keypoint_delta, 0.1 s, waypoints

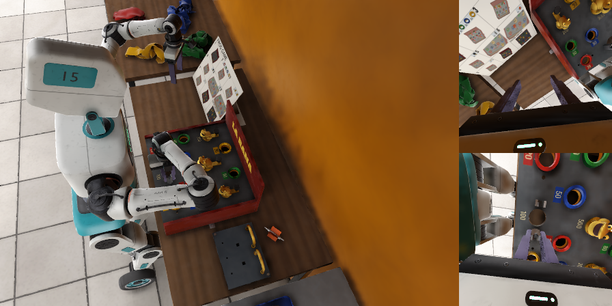R -181 1256 706, 0 100 0, 96 0 30, 23. L -173 1071 1138, 0 100 0, -22 0 -98, 80. Base. Camera 1400, 5 83 56, 100 -6 0

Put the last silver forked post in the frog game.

R500504500522500507478500493 L500500500500500500500500500 B500500500
